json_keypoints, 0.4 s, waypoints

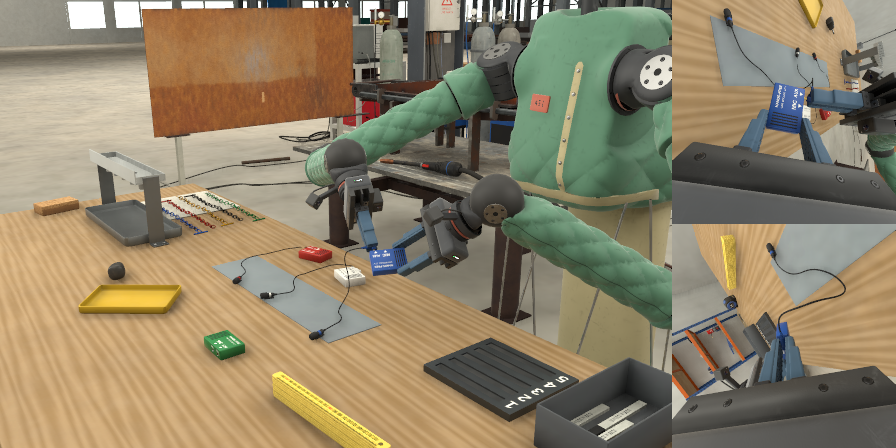R 775 118 972, 23 76 -60, -30 -54 -79, 7. L 746 179 954, 40 -69 -60, -32 -72 62, 44. Camera 1443 1082 1369, -50 -81 -29, -85 53 -2
{"right": {"points": [747.7, 26.5, 1044.1, 778.9, 125.3, 982.2, 771.0, 111.0, 961.1]}, "left": {"points": [698.5, 261.8, 1026.8, 736.0, 155.8, 974.1, 756.4, 201.9, 934.7]}}

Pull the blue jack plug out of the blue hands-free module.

{"right": {"points": [739.5, 5.3, 1062.1, 769.4, 102.6, 997.7, 763.5, 91.9, 981.9]}, "left": {"points": [698.9, 262.7, 1026.4, 739.1, 161.3, 969.6, 755.7, 200.7, 936.6]}}
